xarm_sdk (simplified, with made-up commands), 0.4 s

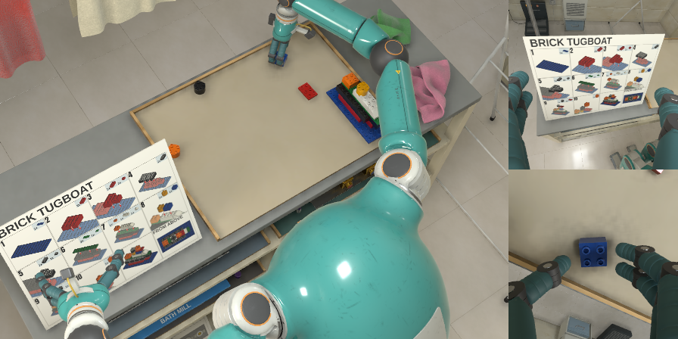R 615 -405 49, 0 2 -100, -44 90 1, 47, tips 0 -33 145, 12 31 147, -12 32 147. L 328 426 379, 72 -37 -58, -38 -92 11, 126, tips 0 75 145, 12 -74 147, -12 -74 147. Base. Camera -225 591 1720, 32 -36 -87, -68 -73 5
right.set_servo_cartesian([615.5, -405.2, 48.8, 179.2, 0.5, -154.1])
right.set_gripper_position(316)
right.move_thumb(0.0, -32.6, 145.5)
right.move_index(11.5, 31.1, 146.9)
right.move_middle(-11.5, 31.7, 146.8)
left.set_servo_cartesian([327.7, 426.1, 379.5, 169.2, -53.7, -13.7])
left.set_gripper_position(850)
left.move_thumb(0.0, 75.1, 145.5)
left.move_index(11.5, -74.1, 146.5)
left.move_middle(-11.5, -74.1, 146.5)
base.move(0.0, 0.0, 0.0)

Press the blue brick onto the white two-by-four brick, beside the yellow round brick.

right.set_servo_cartesian([615.0, -405.9, 29.6, 179.2, 0.5, -154.2])
right.set_gripper_position(90)
right.move_thumb(0.0, -20.5, 145.4)
right.move_index(11.5, 18.7, 146.9)
right.move_middle(-11.5, 19.7, 146.8)
left.set_servo_cartesian([327.5, 426.3, 379.4, 169.2, -53.7, -13.7])
base.move(0.1, -0.1, 0.0)
